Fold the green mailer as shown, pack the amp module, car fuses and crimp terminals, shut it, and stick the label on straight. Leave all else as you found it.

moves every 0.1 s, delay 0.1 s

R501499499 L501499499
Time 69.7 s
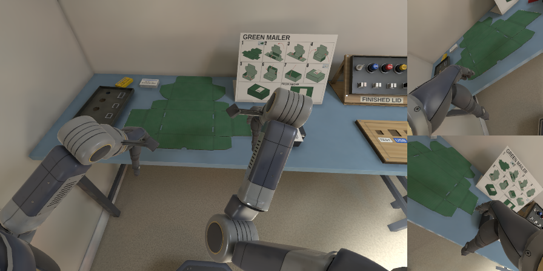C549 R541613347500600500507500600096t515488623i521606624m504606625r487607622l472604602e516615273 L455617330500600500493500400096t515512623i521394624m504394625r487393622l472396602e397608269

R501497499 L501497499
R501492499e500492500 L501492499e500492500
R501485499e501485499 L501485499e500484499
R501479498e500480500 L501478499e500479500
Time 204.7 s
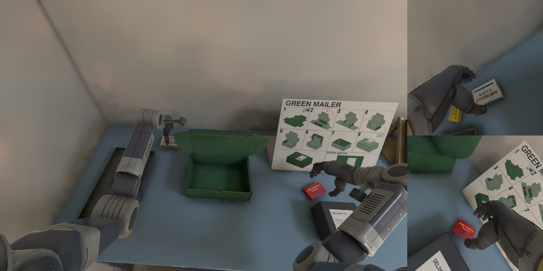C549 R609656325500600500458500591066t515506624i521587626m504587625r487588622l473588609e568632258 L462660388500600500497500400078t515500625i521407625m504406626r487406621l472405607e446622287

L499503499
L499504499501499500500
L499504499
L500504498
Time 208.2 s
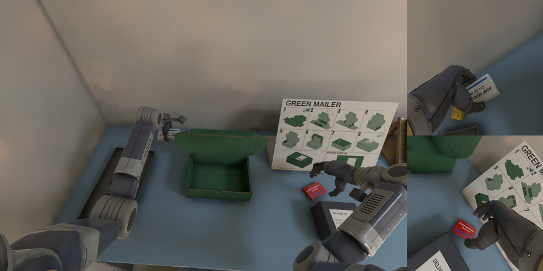C549 R609656325500600500458500591066t515506624i521587626m504587625r487588622l473588609e568632258 L461654387500600501499501400052t515491624i521424625m504424625r487423621l473429609e445623286

L474482459
L474487454
L481492450499501500500
L491496448
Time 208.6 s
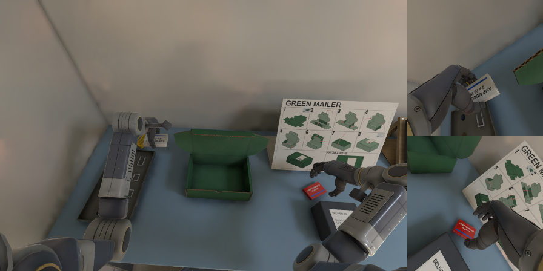C549 R609656325500600500458500591066t515506624i521587626m504587625r487588622l473588609e568632258 L451647369500600501499501400052t515491624i521425626m504424626r487423621l473429609e442629275

L505499448
L517500450
L528500464
L535500479
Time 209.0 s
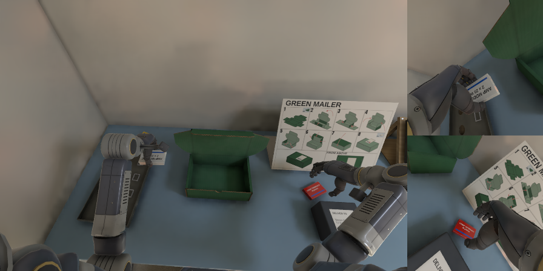C549 R609656325500600500458500591066t515506624i521587626m504587625r487588622l473588609e568632258 L454646348500600500498500400052t515491624i521425626m504424626r487423621l473429609e445635257

L542501490
L548501494
L552501495500501500500
L554500495
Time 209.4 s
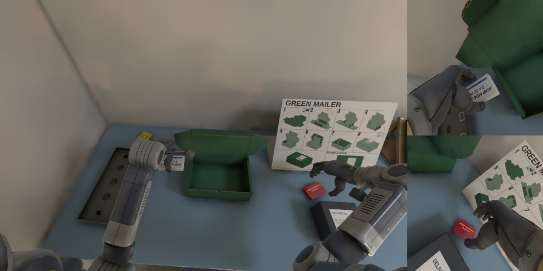C549 R609656325500600500458500591066t515506624i521587626m504587625r487588622l473588609e568631258 L474647343500600500498500400052t515491624i521425626m504424626r487423621l473429609e447635254

L554500495
L554501495
L554501496
L554502496
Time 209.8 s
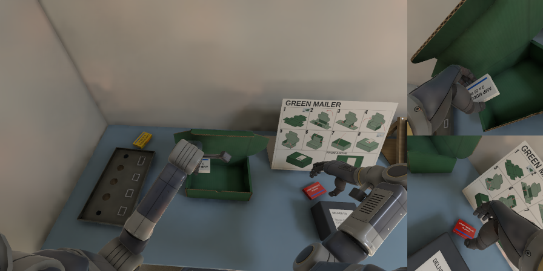C549 R609656325500600500458500591066t515506624i521587626m504587625r487588622l473588609e568632258 L498647342500600500497500400052t515491624i521425626m504424626r487423621l473429609e450634262

L553503495500501499500
L550507495e518489523
L541518496
L530529497
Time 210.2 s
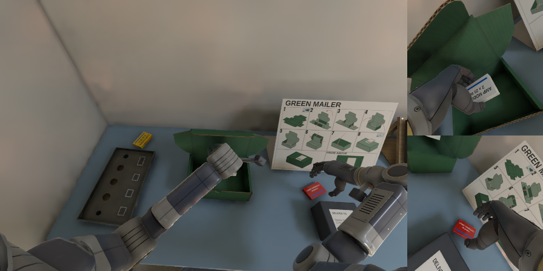C549 R609656325500600500458500591066t515506624i521587626m504587625r487588622l473588609e567632258 L521650340500600500497500400052t515491624i521425626m504424626r487423621l473429609e457630273

L515538498
L503542499
L498535499
L498523499500500500500t500490499i499505499m500503499r501501500
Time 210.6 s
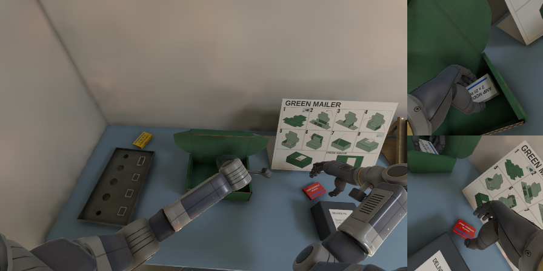C549 R608656325500600500458500591066t515506624i521587626m504587625r487588622l473588609e567632258 L527668339500600500497500400052t515491624i521425626m504424626r487423621l473429609e459630273

L499511499t500497500i500502500m500501500r500501500
L499504499t500501500i500499500m500499500r500499500l500499500
L499500499t500502500i500498500m500498500r500498500l500497500
Lt500503500i500496500m500496500r500496500l500496500
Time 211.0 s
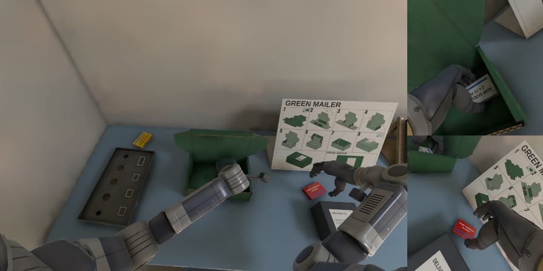C549 R609656325500600500458500591066t515506624i521587626m504587625r487588622l473588609e567632258 L527672339500600500497500400055t515493624i521424626m504423626r488423621l473428609e459630271

Lt500504500i500496500m500495500r500495500l500495500
Lt500510500i500486500m500486500r500487500l500482499
Lt500507500i500487500r500487500l500483499
Lt500502500
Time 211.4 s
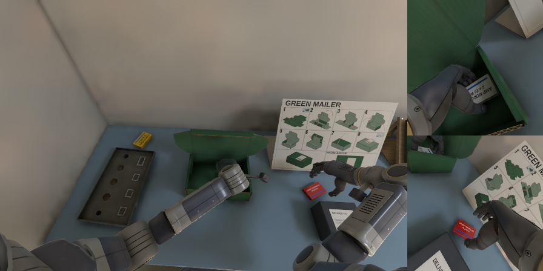C549 R609656325500600500458500591066t515506624i521587626m504587625r487588622l473588609e567632258 L527672339500600500497500400072t515500625i521413626m504413626r488413622l472414609e459630271

hold
L499496499l500498499
L499481499l500498499
L499463499
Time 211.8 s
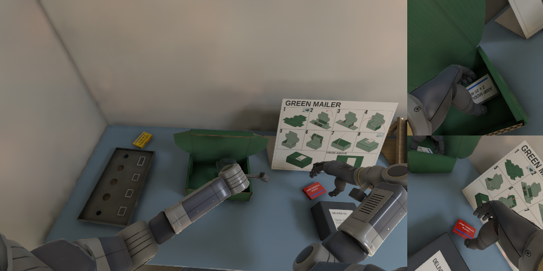C549 R609656325500600500458500591066t515506624i521587626m504587625r487588622l473588609e567632258 L527671339500600500497500400077t515500624i521408626m504408626r488407621l473407608e459630271

L496454499
L491454499i500499500r500501500l500501501
L474465499500499500500t500495501i500501500m501501500
L457478500500497500500t500498500
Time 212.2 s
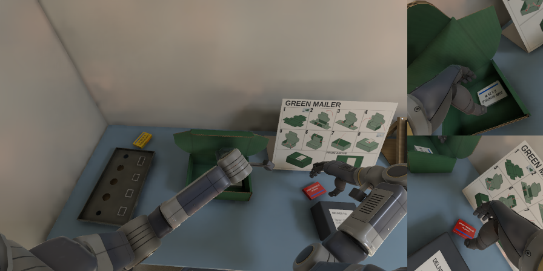C549 R608656325500600500458500591066t515506624i521587626m504587625r487588622l473588609e567632258 L524652339500600500497500400077t515499625i521407626m504408626r488407621l473406607e460629274

L447489502500492500500t500497500m500501500r500501500
L445495504500488500500t500493500i500503500m500502500
L445498504500486500500t500502500i500499500m500500499
L445498504500486501500t500503500i500499500
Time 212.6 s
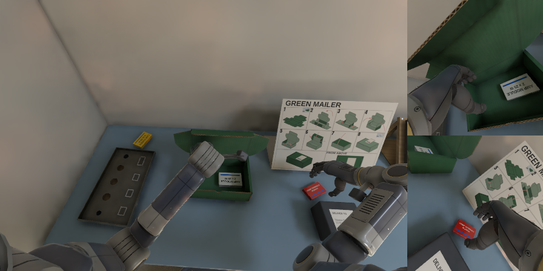C549 R609656325500600500458500591066t515506624i521587626m504587625r487588622l473588609e568632258 L502647341501600500511500401069t515493625i521410626m504409626r488408621l473408608e454632267

L445498504500487501500i500499500m500499500
L445498505500487500500
L445499505500486500500
L446499505500486501500
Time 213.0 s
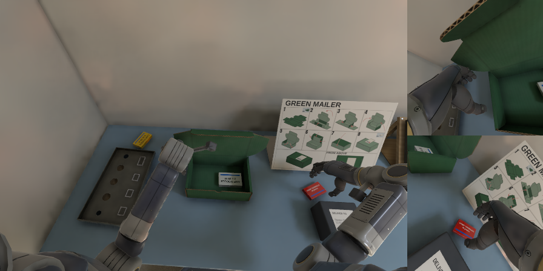C549 R609656325500600500458500591066t515506624i521587626m504587625r487588622l473588609e568632258 L477647343501600500531500405074t515498625i521409626m504408625r488408621l473408608e449634260

L449499505500486501500
L454499507500485500500
L459500515500485500500e494497514
L464500526500486500500
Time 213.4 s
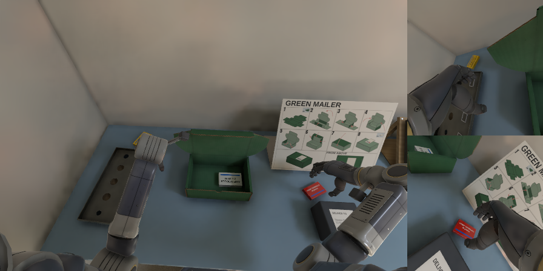C549 R609656325500600500458500591066t515506624i521587626m504587625r487588622l473588609e568632258 L456647347500600500551500414074t515498625i521409626m504408625r488408621l473408608e448634258

L470500537500487500500
L475500546500487500500
L478500549500487501500
L479500549501488501500
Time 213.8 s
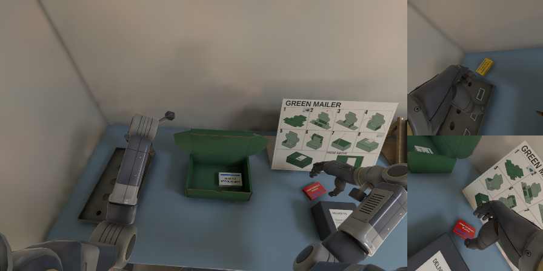C549 R609656325500600500458500591066t515506624i521587626m504587625r487588622l473588609e568631258 L443647365500600499568499427074t515498625i521409626m504408625r488408621l473408608e446630273

L478503548501487500500
L477507545501487500500
L478516540501487501500
L480524535501488501500
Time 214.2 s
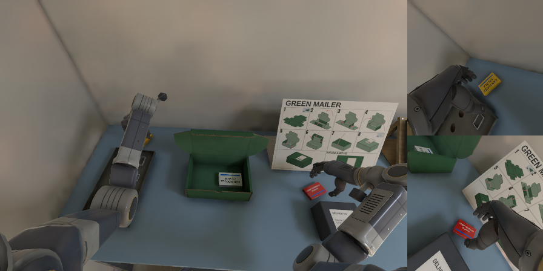C549 R609656325500600500458500591066t515506624i521587626m504587625r487588622l473588609e568632258 L433650385500600499581499441074t515498625i521409626m504408625r488408621l473408608e445619292

L488519521501492500500
L496507507
hold
hold
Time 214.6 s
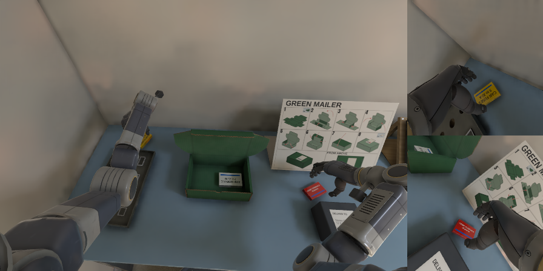C549 R609656325500600500458500591066t515506624i521587626m504587625r487588622l473588609e568632257 L429656393500600499586499450074t515498625i521409626m504408625r488408621l473408608e446610300

L501521499
L501540500500501500500t500498500i500503500m500504500r500505500l500505501
L501539499t500497500m500505500
L501526499501501500500i500504500m500505500r500505500l499504500
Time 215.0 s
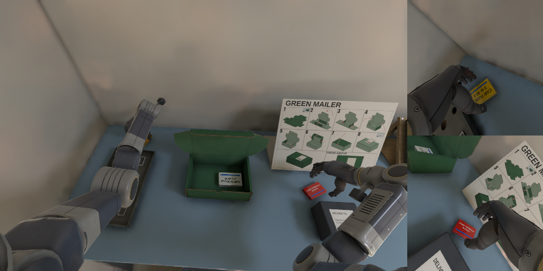C549 R609656325500600500458500591066t515506624i521587626m504587625r487588622l473588609e568632258 L429667393500600499586499449072t515497625i521410626m504410625r488411621l473413610e446610301

L500514498t500497500i500504500m500505500r500505500l499499499
L500506498t500497500i500504500m500505500r500505500
Li500504500m500505500r500505500l499497498
Lt500497500i500504500m500505500r500505500l499497498
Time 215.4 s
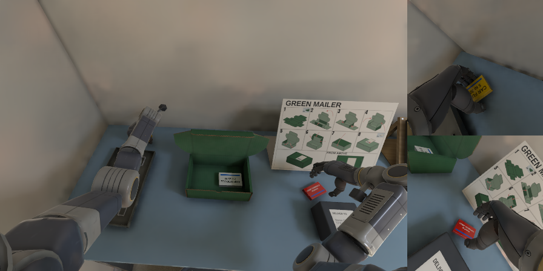C549 R609656325500600500458500591066t515506624i521587626m504587625r487588622l473588609e568632258 L429673393500600500586500449063t515493625i521415626m504417625r488417621l474417611e446610301

Lt500497500i500504500m500505500r500505500l499497498
Lt500497500i500505500m500505500r500505500l499492498
Lt500497500i500505500m500505500r500505500
Lt500496500i500505500m500505500r500505500
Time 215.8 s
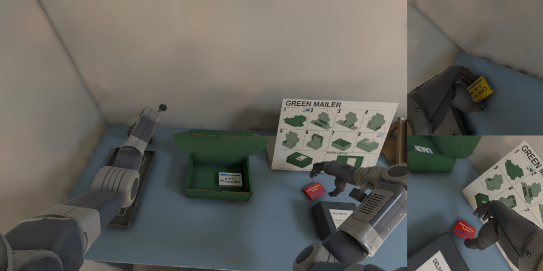C549 R609656325500600500458500591066t515506624i521587626m504587625r487588622l473588609e568632258 L429673393500600500586500448054t515490625i521420626m504423625r488423621l473414610e447610301

Lt500496500i500506500m500505500r500505500
Lt500496500i500506500m500505500r500505500
Lt500499500i500501500m500501500r500504500
Lt500494499i500502499
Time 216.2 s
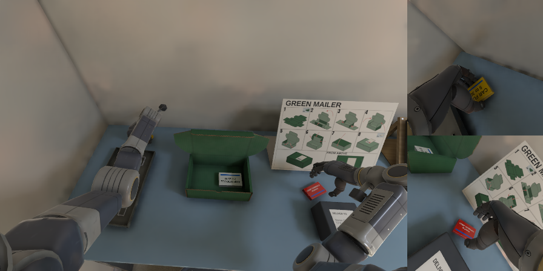C549 R609656325500600500458500591066t515506624i521587626m504587625r487588622l473588609e568632258 L429673393500600500586500448047t515489625i521426626m504427626r488429621l473410609e447610301

Lt500489499i500504499m500501499r500501500
Lt500486499i500506499m500503499
hold
Lt500487498i500507499m500504499
Lr500502499
L499497499
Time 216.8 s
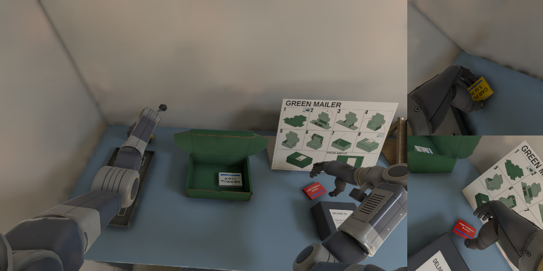C549 R609656325500600500458500591066t515506624i521587626m504587625r487588622l473588609e568632258 L429673393500600500586500448046t516487625i521425625m504427625r488429622l473410609e447610301

L499488499
L500477498
L500464498
L500457499
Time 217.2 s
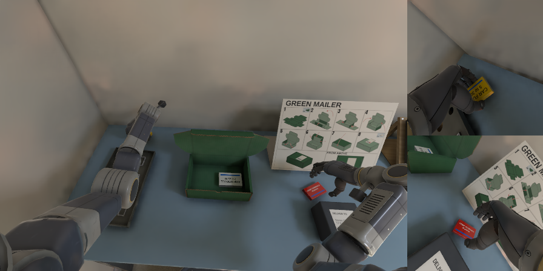C549 R609656325500600500458500591066t515506624i521587626m504587625r487588622l473588609e568632258 L429666393500600500586500448046t516487624i521425625m504427625r488429621l473410609e446611300

L500470499
L499489499
hold
hold
